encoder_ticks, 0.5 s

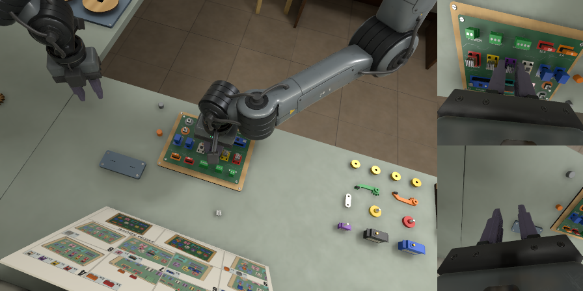R joints 6 59 -39 115 -73 -41 91, 274 -320 132, 0 0 -100, -50 86 0, 31. L joints 5 9 -47 86 -55 -78 -79, 276 5 44, 0 0 -100, 0 -100 0, 21. Torso joints 625. Base. Camera 595 62 703, -45 -6 -89, -29 95 8
2111,2724,1600,3352,1213,1581,3080,31,2109,2147,1514,3023,1422,1160,1152,21,625,0,0,2048

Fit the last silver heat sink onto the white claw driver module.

2050,2635,1546,3346,1287,1455,3163,31,2102,2079,1709,3014,1327,1086,1146,26,625,0,0,2048
